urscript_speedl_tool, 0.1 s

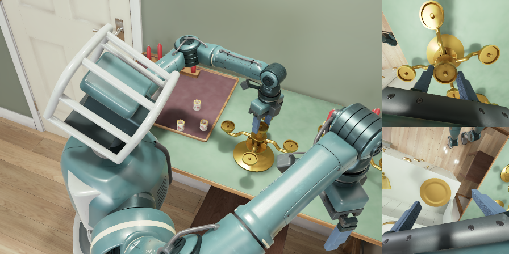R 247 567 356, 0 100 0, -20 0 98, 110. L 275 879 883, 1 100 0, 76 0 65, 49. Base. Camera 1040, 3 71 70, 100 -4 0

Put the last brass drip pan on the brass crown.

speedl(in_tool([0.000, 0.000, 0.000, 0.00, 0.00, 0.00]), a=5) # right
rq_move(0) # right
speedl(in_tool([0.003, -0.003, 0.006, 0.00, 0.00, 0.00]), a=5) # left
rq_move(153) # left
set_base([0.000, 0.000, 0.00])
